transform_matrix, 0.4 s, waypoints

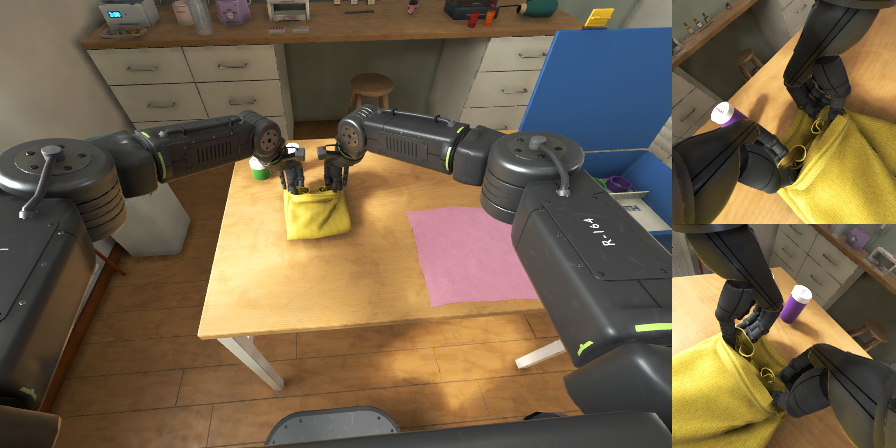R 631 -37 41, -32 7 -95, 91 30 -28, 4, tips 14 33 104, 18 50 106, 3 49 105, -11 46 102, -23 47 92. L 629 53 41, -32 -8 -94, -91 29 29, 5, tips 13 -31 105, 17 -49 105, 3 -48 105, -10 -49 102, -23 -50 92. Base. Camera 130 -6 540, 62 -5 -79, -8 -100 0
right matrix: -0.263 0.911 -0.317 0.631 0.951 0.300 0.073 -0.037 0.161 -0.282 -0.946 0.041; gripper: 0.004; thumb: 0.014 0.033 0.104; index: 0.018 0.050 0.106; middle: 0.003 0.049 0.105; ring: -0.011 0.046 0.102; little: -0.023 0.047 0.092
left matrix: -0.253 -0.913 -0.321 0.629 -0.953 0.293 -0.081 0.053 0.168 0.285 -0.944 0.041; gripper: 0.005; thumb: 0.013 -0.031 0.105; index: 0.017 -0.049 0.105; middle: 0.003 -0.048 0.105; ring: -0.010 -0.049 0.102; little: -0.023 -0.050 0.092
base: 0.000 0.000 0.000

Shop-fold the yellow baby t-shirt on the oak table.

right matrix: -0.269 0.921 -0.283 0.634 0.950 0.303 0.082 -0.037 0.162 -0.247 -0.955 0.042; gripper: 0.015; thumb: 0.012 0.025 0.105; index: 0.018 0.052 0.106; middle: 0.003 0.052 0.106; ring: -0.011 0.052 0.102; little: -0.023 0.055 0.092
left matrix: -0.259 -0.922 -0.287 0.633 -0.952 0.294 -0.087 0.052 0.164 0.250 -0.954 0.041; gripper: 0.015; thumb: 0.013 -0.026 0.105; index: 0.017 -0.052 0.105; middle: 0.003 -0.052 0.105; ring: -0.010 -0.053 0.102; little: -0.023 -0.055 0.092
